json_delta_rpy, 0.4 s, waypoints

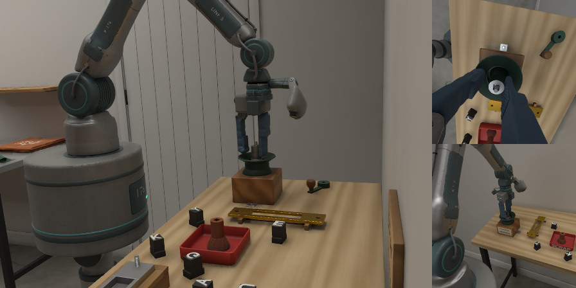R 533 -99 1009, -1 -1 -100, 94 -35 0, 38. Camera 571 -1199 1255, -14 97 -20, 99 13 -6

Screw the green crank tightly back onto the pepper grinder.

{"arm": {"position": {"x": 1.9, "y": -0.8, "z": 30.6}, "rotation": {"roll": 0.0, "pitch": 0.1, "yaw": 0.0}}}
